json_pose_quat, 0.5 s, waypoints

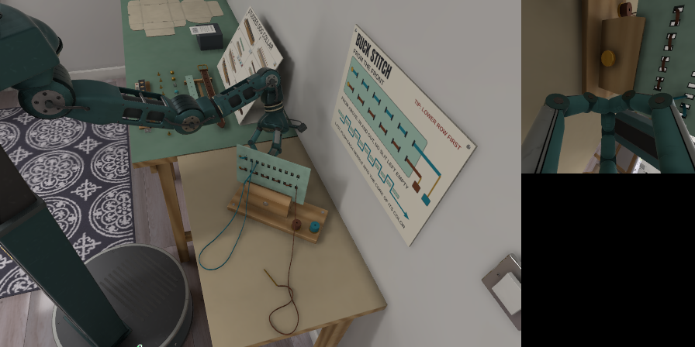R 461 -339 101, -73 -30 -62, -69 28 67, 0, tips 0 -5 136, 7 4 136, -11 6 136. Base. Camera -194 -753 889, 56 37 -74, 59 -81 4
{"arm": {"position": [0.461, -0.339, 0.101], "rotation": [0.416, 0.584, -0.684, -0.134], "gripper": 0.000, "thumb": [0.000, -0.005, 0.136], "index": [0.007, 0.004, 0.136], "middle": [-0.011, 0.006, 0.136]}, "base": [0.000, 0.000, 0.000]}

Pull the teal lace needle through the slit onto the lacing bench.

{"arm": {"position": [0.526, -0.312, 0.042], "rotation": [0.140, 0.639, -0.755, -0.042], "thumb": [0.000, 0.007, 0.127], "index": [-0.008, -0.004, 0.123], "middle": [0.005, -0.003, 0.123]}}
